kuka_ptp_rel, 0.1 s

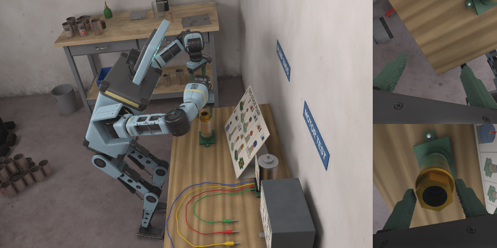R joints 131 14 -88 97 103 -94 -15, 458 -5 163, -2 0 -100, 99 13 -2, 59. L joints 143 45 -81 115 -63 106 -139, 405 194 272, 0 1 -100, -56 -83 -1, 81. Torso joints 370. Base. Camera 744 -1455 1256, -21 77 -61, 98 17 -12

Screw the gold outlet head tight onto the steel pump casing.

; hold
